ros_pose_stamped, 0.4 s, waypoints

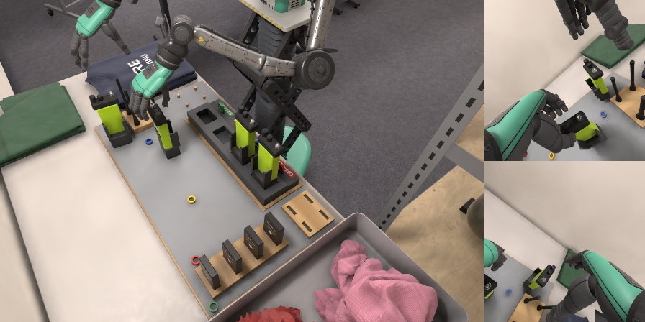R 572 21 286, 0 0 -100, 100 0 0, 96, tips 15 -12 123, 21 106 124, 4 106 125, -13 107 122, -28 104 102. L 524 167 202, 0 -1 -100, -100 9 0, 44, tips 15 -17 124, 21 -77 126, 4 -76 126, -13 -77 122, -27 -79 109. Base. Camera 698 825 786, -35 -51 -79, -82 57 0
right_pose: {position: {x: 0.5724, y: 0.0206, z: 0.2858}, orientation: {x: -0.707, y: -0.707, z: 0.000, w: 0.000}}
right_gripper: {position: 0.0960}
right_thumb: {thumb_x: 0.0149, thumb_y: -0.0120, thumb_z: 0.1231}
right_index: {index_x: 0.0211, index_y: 0.1056, index_z: 0.1242}
right_middle: {middle_x: 0.0039, middle_y: 0.1063, middle_z: 0.1253}
right_ring: {ring_x: -0.0126, ring_y: 0.1067, ring_z: 0.1216}
right_little: {little_x: -0.0282, little_y: 0.1044, little_z: 0.1022}
left_pose: {position: {x: 0.5240, y: 0.1668, z: 0.2020}, orientation: {x: 0.675, y: -0.738, z: 0.004, w: 0.004}}
left_gripper: {position: 0.0445}
left_thumb: {thumb_x: 0.0152, thumb_y: -0.0171, thumb_z: 0.1245}
left_index: {index_x: 0.0210, index_y: -0.0768, index_z: 0.1257}
left_middle: {middle_x: 0.0036, middle_y: -0.0764, middle_z: 0.1255}
left_ring: {ring_x: -0.0127, ring_y: -0.0775, ring_z: 0.1221}
left_little: {little_x: -0.0273, little_y: -0.0789, little_z: 0.1089}
base: {forward: 0.0000, left: 0.0000, turn_left: 0.000}

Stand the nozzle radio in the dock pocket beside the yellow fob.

right_pose: {position: {x: 0.5723, y: 0.0207, z: 0.2859}, orientation: {x: -0.707, y: -0.707, z: 0.000, w: 0.000}}
left_pose: {position: {x: 0.5246, y: 0.1672, z: 0.1708}, orientation: {x: 0.675, y: -0.738, z: 0.001, w: 0.000}}
left_gripper: {position: 0.0282}
left_thumb: {thumb_x: 0.0152, thumb_y: -0.0249, thumb_z: 0.1245}
left_index: {index_x: 0.0210, index_y: -0.0667, index_z: 0.1257}
left_middle: {middle_x: 0.0036, middle_y: -0.0674, middle_z: 0.1255}
left_ring: {ring_x: -0.0127, ring_y: -0.0674, ring_z: 0.1221}
left_little: {little_x: -0.0274, little_y: -0.0694, little_z: 0.1089}
base: {forward: -0.0001, left: 0.0001, turn_left: 0.000}
